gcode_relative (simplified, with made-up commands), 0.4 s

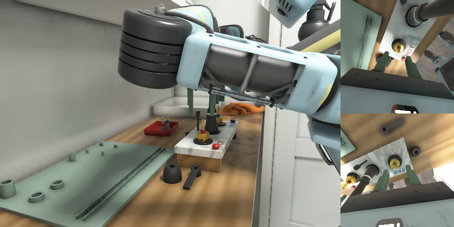R 401 -113 154, 0 -1 -100, -10 -99 1, 46. L 390 107 154, 1 0 -100, -95 -30 -1, 46. Base. Camera 179 714 287, 44 -87 -21, -89 -44 -3

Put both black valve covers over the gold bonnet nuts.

T1 G91 G1 X-0.4 Y-42.4 Z-6.7 A0.2 B0.2 C39.1 S52.0
T2 G91 G1 X16.2 Y52.8 Z-6.6 A-0.1 B-0.1 C35.5 S53.3
